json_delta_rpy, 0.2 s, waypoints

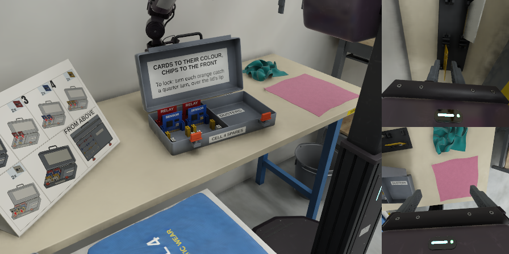R 417 -153 328, 0 0 -100, 0 -100 0, 110. L 583 344 78, 0 0 -100, -100 -5 0, 24. Base. Camera -532 871 638, 73 -44 -53, -52 -86 0

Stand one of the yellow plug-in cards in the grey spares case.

{"right": {"position": {"x": 0.0, "y": -0.1, "z": 0.0}, "rotation": {"roll": 0.0, "pitch": -0.1, "yaw": 0.0}}, "left": {"position": {"x": 0.0, "y": 0.1, "z": -0.6}, "rotation": {"roll": 0.1, "pitch": 0.0, "yaw": 0.0}, "grip": 0.18}, "base": {"forward": -0.2, "left": 0.0, "turn_left": 0.0}}
